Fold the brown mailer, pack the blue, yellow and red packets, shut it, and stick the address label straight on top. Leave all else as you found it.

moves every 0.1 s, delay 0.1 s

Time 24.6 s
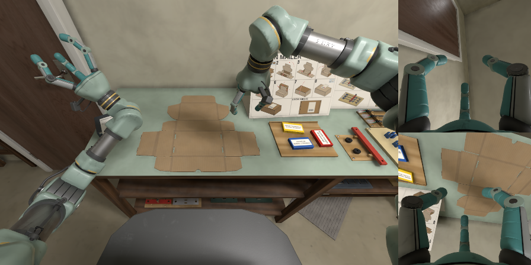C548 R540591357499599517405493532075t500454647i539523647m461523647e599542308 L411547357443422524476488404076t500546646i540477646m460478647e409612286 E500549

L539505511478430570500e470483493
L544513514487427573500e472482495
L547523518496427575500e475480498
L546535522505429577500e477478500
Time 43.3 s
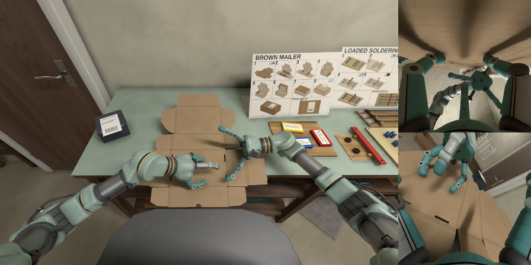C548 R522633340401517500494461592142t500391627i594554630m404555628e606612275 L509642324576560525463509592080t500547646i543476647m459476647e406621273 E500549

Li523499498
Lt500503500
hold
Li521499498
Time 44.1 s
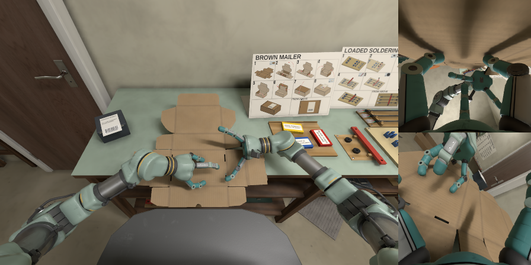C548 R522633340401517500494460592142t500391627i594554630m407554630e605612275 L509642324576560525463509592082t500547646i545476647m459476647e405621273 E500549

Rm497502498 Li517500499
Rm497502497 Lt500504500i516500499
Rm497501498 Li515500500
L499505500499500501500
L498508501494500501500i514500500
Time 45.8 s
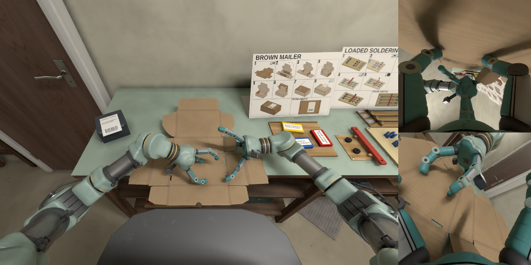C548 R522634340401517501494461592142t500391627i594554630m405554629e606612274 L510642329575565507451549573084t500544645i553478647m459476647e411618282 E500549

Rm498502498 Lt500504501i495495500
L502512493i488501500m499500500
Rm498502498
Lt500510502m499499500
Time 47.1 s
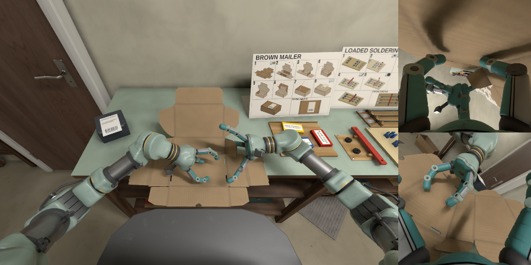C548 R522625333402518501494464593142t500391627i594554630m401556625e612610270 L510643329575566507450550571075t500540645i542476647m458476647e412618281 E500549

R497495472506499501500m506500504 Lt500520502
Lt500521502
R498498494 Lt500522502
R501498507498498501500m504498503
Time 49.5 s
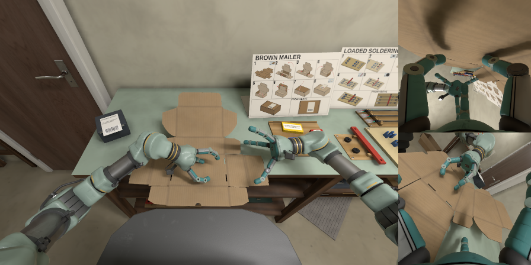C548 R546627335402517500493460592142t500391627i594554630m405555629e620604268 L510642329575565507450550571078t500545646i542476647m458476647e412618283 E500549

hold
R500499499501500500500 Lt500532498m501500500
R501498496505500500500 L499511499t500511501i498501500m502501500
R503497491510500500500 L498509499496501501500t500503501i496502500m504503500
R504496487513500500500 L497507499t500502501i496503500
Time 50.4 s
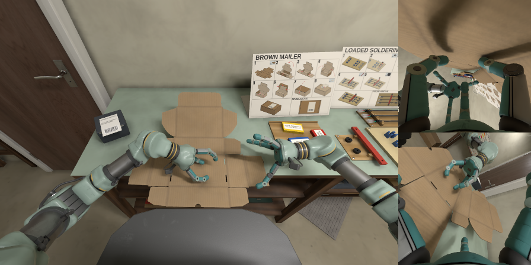C548 R547626328402517503493444583142t500391627i594554630m405555629e623604260 L509642328574567505450550571067t500538646i537479647m463479647e411617282 E500549

R501498484514500500500 L496499498500502501500m502501500
R500500485512500500500 L497500500502503501500t500500501i498501499
R500500486510500500500 L497500502504504501500t500499500i498501500m502501500
R499501486508500500500 L497501502505504501500i498501500m502501500
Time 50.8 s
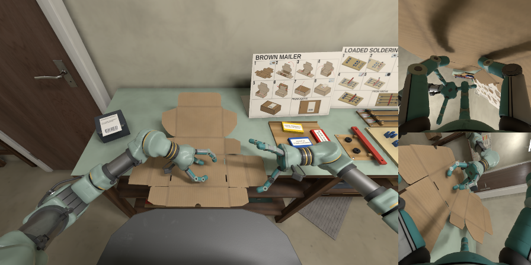C548 R548626324402517506493432573142t500391627i594554630m405555629e625604254 L508642328573568503451549572063t500537647i535480646m465480647e411617283 E500549

R498502487507500500500 L498501503505504501500i498501500m503501500
R498503487507500500500 L498502502505504501500t500499500i498501500
R498504487508500500500 L498503503505504501500
R497504487508500500500 L498504503506505501500i498501500m501501500
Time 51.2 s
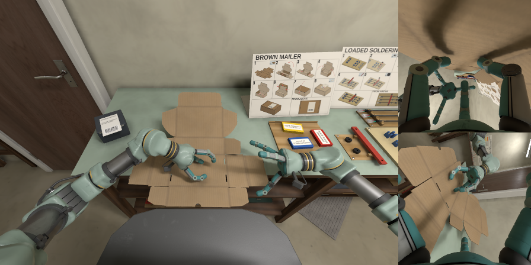C548 R548627320402516507493427568142t500391627i594554630m405555629e626604250 L508643329573569503454545577058t500535646i533481647m467481647e410616284 E500549

R497504488508500500500 L498504503506505501500t500500501m502501500
R497506489506500500500 L499506502505504501500t500501501i498501500
R496508491505500500500 L499509501504503501500t500501501i498501500m502501500
R496512494 L499513501t500502501i498501500m502501500
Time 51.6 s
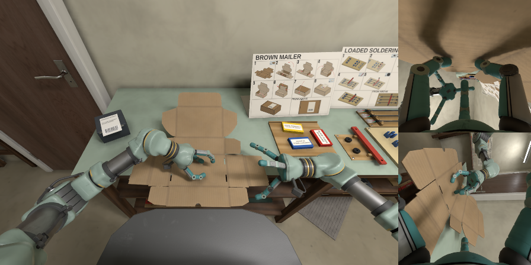C548 R547629317402516509493421561142t500391627i594554630m405555629e627605247 L507644330572569504458539582052t500530645i531482646m469482647e410615285 E500549

R495514497 L500517500t500502501i499502500m502501500
R496512498 L500517499i500503500
Lm502501499
Lt500506503i502505501
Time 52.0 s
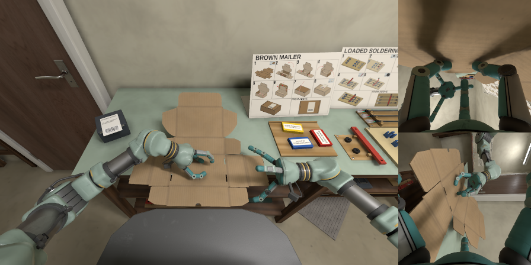C548 R546633316402515509493420560142t500391627i594554630m405555629e626607246 L507646332572569506459537583045t500524643i525478645m471483647e411615285 E500549

L501513495
hold
hold
R487499500
R474498499
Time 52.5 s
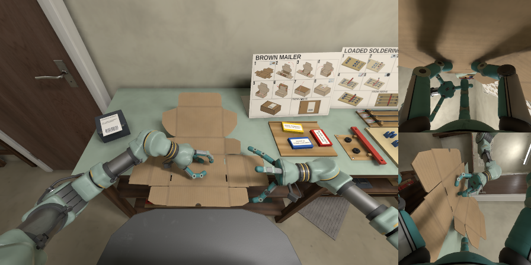C548 R546633316402516509493420560142t500391627i594554630m405555629e625607246 L507646332572569506458536583042t500523643i524478645m472484646e410615285 E500549

R462498499e485515505
R458497498
R457497498
R457496498500501500500
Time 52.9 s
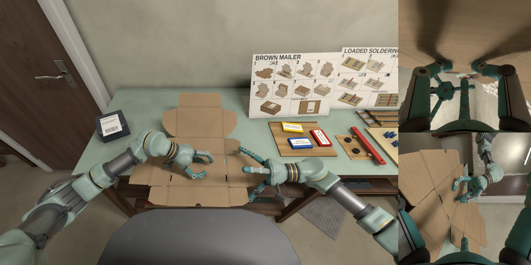C548 R535633316402516509493420560142t500391627i594554630m405555629e622611247 L507646332572569506458536583042t500523643i524478645m472484646e410616285 E500549

R462491498
R469484500
R480475503499501500500
R489468508
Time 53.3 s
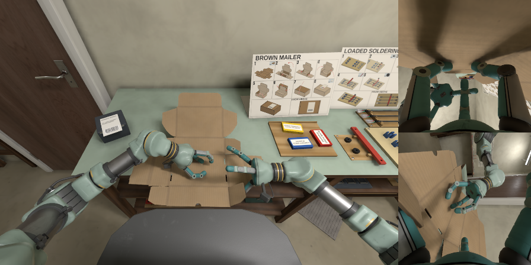C548 R524631316402516510493420560142t500391627i594554630m405555629e618614250 L507646332572569506458536583042t500523643i524478645m472484646e411616285 E500549

R495464516498501501500
R496465525498501501500
R497472532
R497479536498501502500
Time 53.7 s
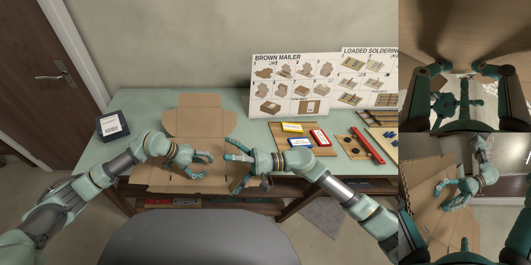C548 R522622321402517509492421561142t500390626i594554630m405555629e619611256 L507646332572569506458536583042t500522643i523479645m472484646e410615285 E500549

R498487528
R499492517
R501496502t500501501
R505497492
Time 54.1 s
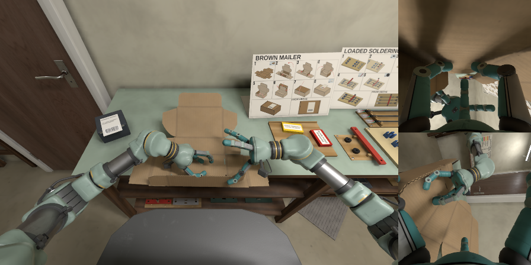C548 R522618328402516508493423563142t500390627i594554630m405555629e617610263 L507646332572569506458536583042t500522643i523479645m472484646e411616285 E500549

R514500486t500502501
R525504483
R537507488500500500500e517493477
R545507494499500500500e516490481
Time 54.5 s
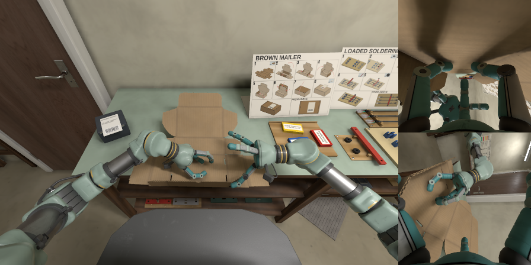C548 R527618324402516510494422563142t500391627i594554630m405555629e620609259 L507646332572569506458536583042t500522643i523479645m472484646e411616285 E500549

R551507501498500500500e515488487
R551506504497500500500
R538504504t500499500
hold
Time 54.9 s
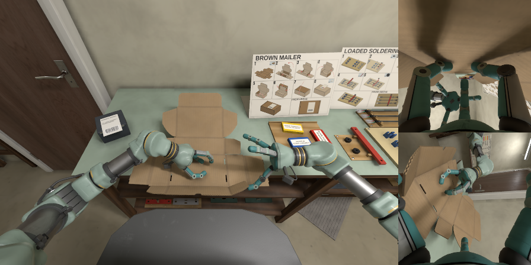C548 R542621324402516509494424565142t500392627i594554630m405555629e625606253 L507646332572569506458536583042t500522643i523479645m472484646e410616285 E500549

hold
hold
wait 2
R501503501497500500500t500501500i499499501m501499501
R502507502495500500500
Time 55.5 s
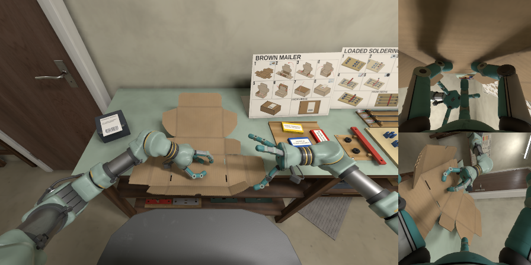C548 R545621324402516509494424565142t500391627i594554630m405555629e626604253 L507646332572569506458536583042t500522643i523479645m472484646e410616285 E500549

R502510503492500500500t500505504i496498503m505497504
R502511504491500500500t500505504i495497503
R502512504491500500500t500505504i495497503m505497503
R502512504491500500500t500505505i496497503m505498503
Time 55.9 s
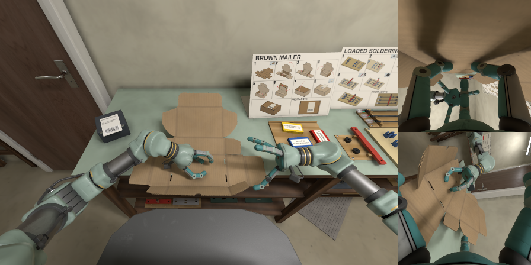C548 R546624325402516508494429570142t500395630i590552633m408553632e625604254 L507646332572569506458536583042t500522643i523479645m472484646e410616285 E500549

R502512504491500500500t500504504i496498503m504498503
R503512504491500500500t500505504i495497504m505497504
R503512504491500500500t500506504
R503512504492500500500t500506504i495497504
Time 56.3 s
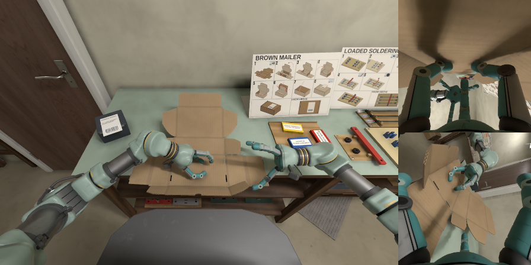C548 R547628326402517506494436577142t500400635i585549636m414550635e624605256 L507646332572569506458536583042t500522643i523479645m472484646e410616285 E500549

R503512504492500500500m505497504
R502513504491500500500t500504503i496498503m505497504
R502513504491500500500t500504503i496498503m505497504
R501512504491500500500t500504503m504497504
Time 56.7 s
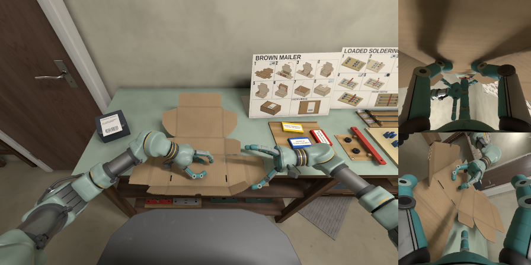C548 R548632327402517505494444582142t500407639i580546640m419547639e622606258 L507646332572569506458536583042t500522643i523479645m472484646e410616285 E500549

R495511504493500500500t500504503i497498503m504498503
R487507503494500500500t500500499i499499501m502499501
R477500503496500499500t500501500i498499501m502499501
R469491502498500498500i498499501m502499501
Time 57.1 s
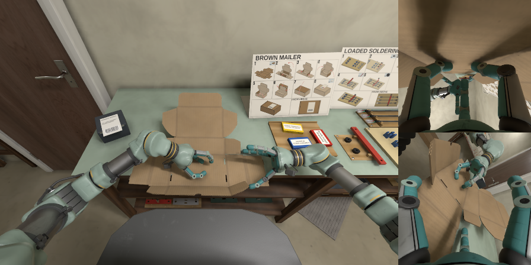C548 R547636329402517503494451587142t500411643i577544643m423544643e620607261 L507646332572569506458536583042t500522643i523479645m472484646e410616285 E500549

R468479501499500496500m502499501
R469471500500500494500
R467473500500500493500m502499501
R463480500500500493500e494498513
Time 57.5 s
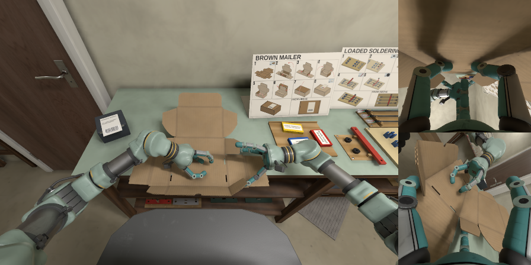C548 R538632329402521502492453588142t500411642i575543644m424543643e619607263 L507646332572569506458536583042t500522643i523479645m472484646e410616284 E500549

R459491500500500493500
R457500500500500494500m501500501
R460508500500500495500t500501501
R465513500500500495500
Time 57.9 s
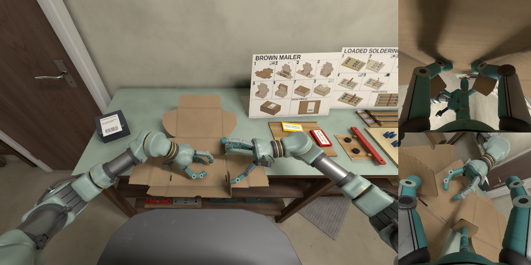C548 R526628330404529502488454588142t500411642i575543644m424543644e617607267 L507646332572569506458536583042t500522643i523479645m472484646e410616285 E500549

R472514500500500496500
R480512500500500497500t500502501
R492506500m501500500
R505498499
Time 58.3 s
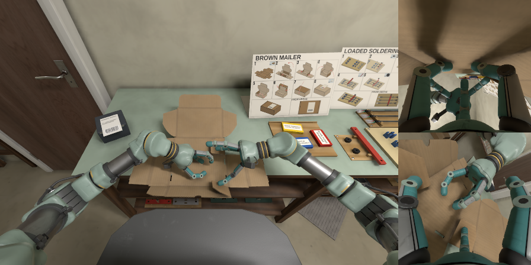C548 R516632330406533502486455588142t500412643i575543644m424543644e612609271 L507646332572569506458536583042t500522643i523479645m472484646e411616284 E500549

R519491499500500499500
R532487499500500498500 Li504506501m501501501
R541488499500500497500
R544490499500500497500
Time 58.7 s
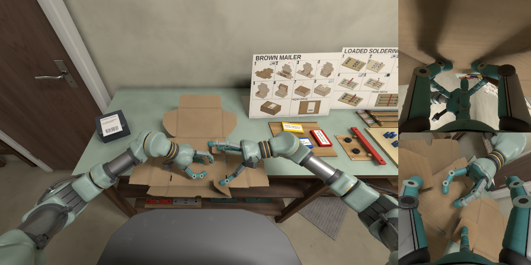C548 R520631330406535502485455588142t500413644i575543644m426543644e615607270 L507646332572569506458536583041t500522643i523479645m472484646e411616284 E500549

R533493499
R519496499t500499500i501501500m498501499 Lt500507504i503506501m501501500
hold
hold
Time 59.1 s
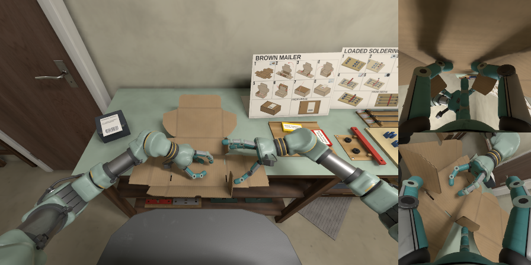C548 R531629329407537502484455588142t500412643i576544644m425543644e621602267 L507646332572569506458536583040t500522643i523479645m473485647e410616284 E500549

hold
hold
L500499499500500500500
hold
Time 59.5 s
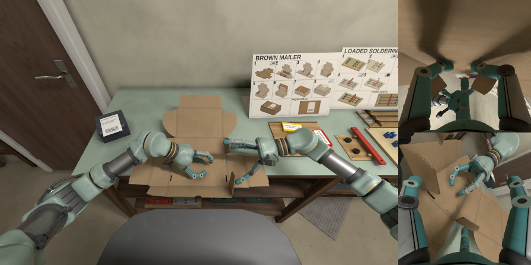C548 R532628329407537502484455588142t500412643i576544644m424544643e621602267 L507646332572569506458536583038t500521643i522480645m474485647e411616284 E500549

Lt500506504m501500500
Lt500505503i503504501
Lt500504502m502501499
Li501503500
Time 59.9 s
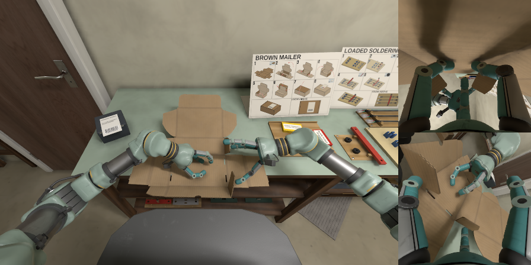C548 R532628329407537502484455588142t500412643i576544644m424544643e621602267 L507646332572569506458536584038t500523645i523483646m475486646e410615284 E500549

Li501503500
R499498499
hold
hold
R499499499
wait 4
R499499498
R498498498
hold
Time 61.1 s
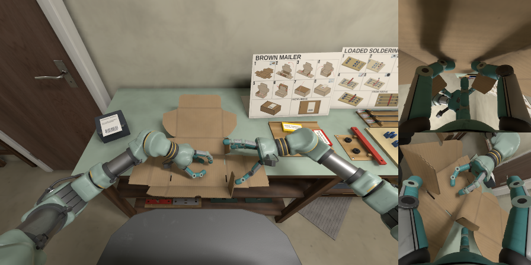C548 R532628329407537502484455588142t500412643i576544644m424544643e621602267 L507646332572569506458536584037t500523645i523484646m476486646e410615284 E500549

hold
hold
R500493500506496495500t500503501i498498501m502499501 L495493500
R501487500512492490500t500504502i496497502 L490485499
R502481500517489486500 L486477499t500503501
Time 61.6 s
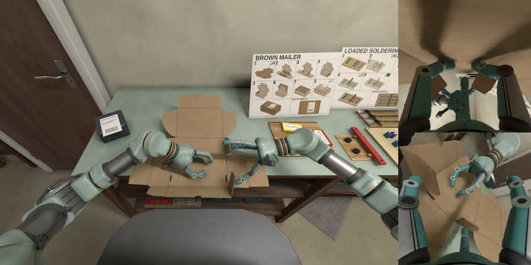C548 R531628329407538502483455588142t500412644i576544644m424544643e621601267 L507646332572569506458536584037t500523645i523484646m476486646e410615284 E500549

R502479499518487484500t500504502i495497502m504498502 L485473498
R501479498518487484500m504498503 L484473498t500501501i501500501m499499501
R501485498513491488500t500503501m503498502 L488480498500501500500i500501500m500500501
Rt500503500m503498501 Lt500500501
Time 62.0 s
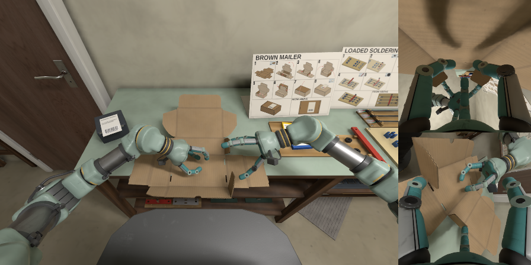C548 R532623328415552499465444575142t500417646i571541646m428542645e624594271 L503639331572569506458536583039t500527646i524486646m475486646e406612285 E500549

R500496499503498497500t500499500i497499501m501499500 Lt500499500i498501500m503502500
Rt500499500i499500500m501499500 Lt500498499m501501499
Rt500501500 Lt500499500i500500501m501501500
Li499500500m501500500
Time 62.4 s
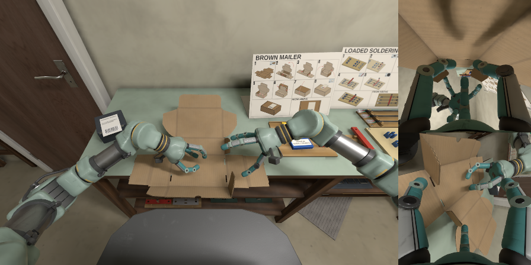C548 R533621328418557499458442569142t500418646i569540647m430541646e624591273 L501636331572569506459536584037t500526647i523487646m477487646e404610285 E500549

R499498499501499499500t500502501i498499501m502499501 L498498499
R499494499505497496500 L494495498
R499491499509494492500t500502500i499500500m501499500 L490492497500500499500
R499488498512492490500t500501500i499499500m501499500 L487490497
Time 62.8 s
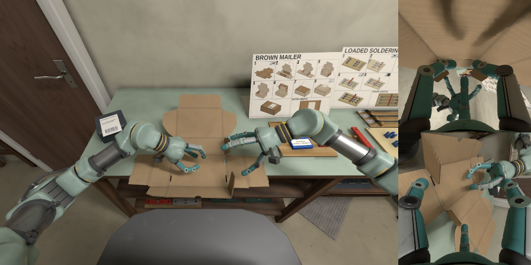C548 R533620328419559499455441567141t500421647i567539647m432539647e624590274 L500635331572569506459536584036t500526647i523487646m478487646e404610285 E500549

R498488498514490488500t500503499i497498499m503498499 L485489497500501498500
R498488499515489486500t500501500i499499500m501500500 L481486496
R496489499516487485500 L477483496498499498500
R495490499516484485500t500504500i497498500m503498500 L474481495490495497500
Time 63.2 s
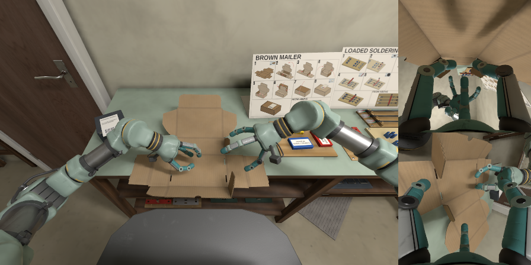C548 R533617328428569500441439552137t500423647i565538647m434538647e624586277 L495632331573568505460537584036t500526647i523487646m478487646e400609284 E500549

R493492499516480485500m504498500 L471482495483490495500
R492494499515477485500 L469483495477487493500
R491496499514476485500t500503500i497498500m503498500 L466485494474485492500
R490498499513475485500i496498500m503498500 L464486494473484491500
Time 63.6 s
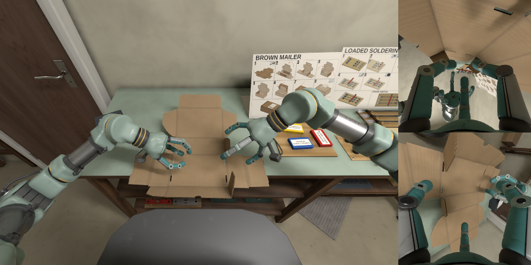C548 R531616328440580499423443527128t500427647i562536647m437536647e621580285 L486626329576565501454553571036t500526647i523487646m478487646e394606281 E500549

R489500499513475485500t500508500m503498500 L463487494473483491500
R488503499513475485500t500503500i496498500m503498500 L462488494473483491500
R487506499513475486500t500507500i496498500m503498500 L463490494473484491500
R486508499513475486500t500501500i496498500m503498500 L464493496473484491500
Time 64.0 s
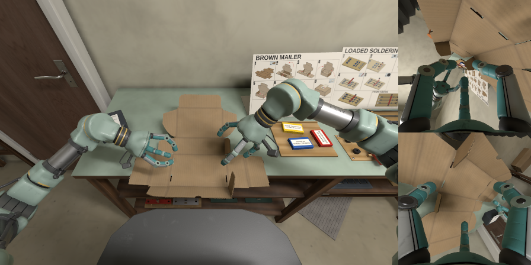C548 R528617328455589496411455497118t500433647i557533647m441534647e616574293 L475623328582557498449575543036t500526647i523487646m478487646e388605274 E500549

R485510499513475486500t500507500i496498500m503498500 L467495497473484491500
R484512499513475486500t500501500i496498500m504498500 L470497498472484491500
R484514499511476487500t500507500i496498500 L474498498470485492500
R484516499508477488500t500501500i496498500m504498500 L478500498468486492500
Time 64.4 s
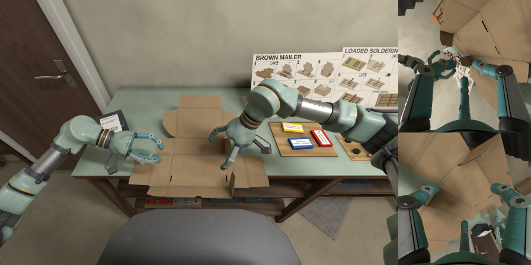C548 R524621328470595499410471467108t500438647i553531647m445532647e608570301 L465621327588548497452587510036t500526647i523487646m478487646e383605267 E500549

R484517499506478489500t500507500i496497500m504498500 L482501499467487491500
R483519499504478490500t500501500i496497500m504498500 L485503500466487491500
R482521499503479491500t500502500i496497500m504498500 L488506502466488491500
R481523500503479491500t500501500i496498500m504498500 L491509503465488491500e509511500
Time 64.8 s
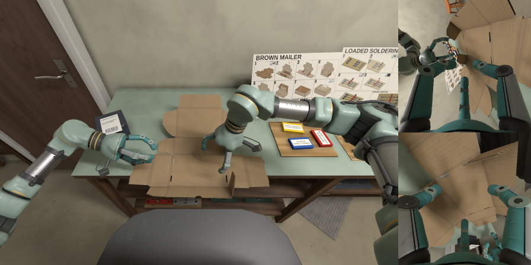C548 R519627328482598499418484444098t500443647i548528647m449529647e598567308 L459622327592538494462588471036t500526647i523487646m478487646e382605264 E500549

R481525499503479491500i496498500m504498500 L492512505465488491500
R481526499503479491500t500503500i497498500m504498500 L493515506465488491500
R481527499503479492500t500508500i496498500m504497500 L493517507466488491500
R481527499503479492500t500503500i497498500m504497500 L493518507467488491500
